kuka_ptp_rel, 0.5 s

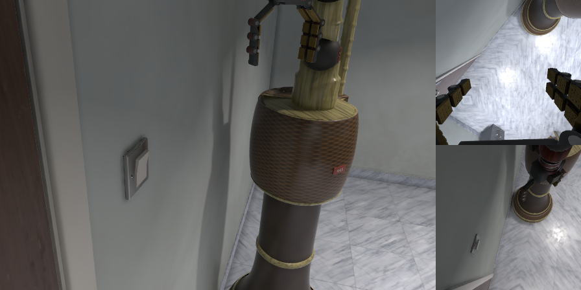R joints 55 14 2 90 0 73 -55, 358 -468 1455, 0 0 -100, 0 100 0, 132. Torso joints 466. Camera 954 -999 1609, -77 50 -40, 52 85 5

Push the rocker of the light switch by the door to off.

PTP_REL {A1 -3.12, A2 5.16, A3 0.80, A4 -4.21, A5 -10.29, A6 -3.59, A7 4.76}
GRIP(87.4)
